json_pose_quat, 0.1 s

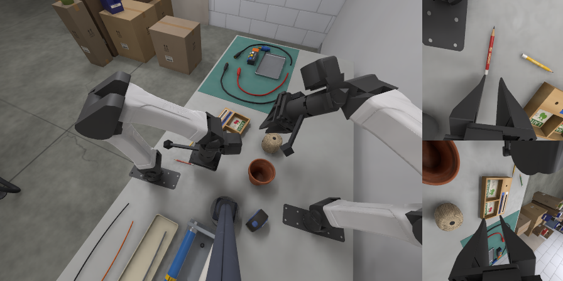R 253 -61 197, 24 55 -80, -9 83 55, 26. L 153 166 40, 8 16 -98, 100 0 8, 26. Camera -94 20 630, 50 15 -85, 28 -96 0
{"right": {"position": [0.253, -0.061, 0.197], "rotation": [0.127, -0.007, 0.949, 0.289], "gripper": 0.026}, "left": {"position": [0.153, 0.166, 0.040], "rotation": [0.029, -0.704, -0.705, -0.083], "gripper": 0.026}}

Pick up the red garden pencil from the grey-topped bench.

{"right": {"position": [0.255, -0.059, 0.198], "rotation": [0.130, -0.003, 0.948, 0.291]}, "left": {"position": [0.154, 0.164, 0.039], "rotation": [0.024, -0.704, -0.705, -0.082]}}
